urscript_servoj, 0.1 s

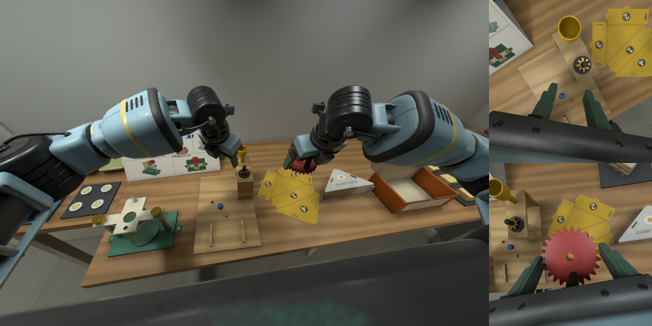R joints 87 55 -67 127 -108 95 61, 421 -228 249, 37 3 -93, 11 -99 1, 89. L joints 95 15 -81 92 -104 85 32, 486 -14 225, 23 -18 -96, -69 -73 -3, 43. Torso joints 513. Base. Head -8 44. Camera 99 -11 582, 71 -10 -70, -14 -99 0
servoj([1.5129, 0.9514, -1.1694, 2.2207, -1.8787, 1.6661, 1.0704]) # right
rq_move(49) # right
servoj([1.6588, 0.2678, -1.4093, 1.6091, -1.8099, 1.4828, 0.5653]) # left
rq_move(155) # left
set_torso([0.513])
set_base([0.000, 0.000, 0.0000])
set_head([-0.1408, 0.7684])

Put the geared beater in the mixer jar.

servoj([1.5133, 0.9507, -1.1692, 2.2211, -1.8784, 1.6664, 1.0712]) # right
rq_move(75) # right
servoj([1.6544, 0.1608, -1.4198, 1.5040, -1.8901, 1.4446, 0.7132]) # left
set_base([0.000, 0.000, -0.0004])
set_head([-0.1397, 0.7670])
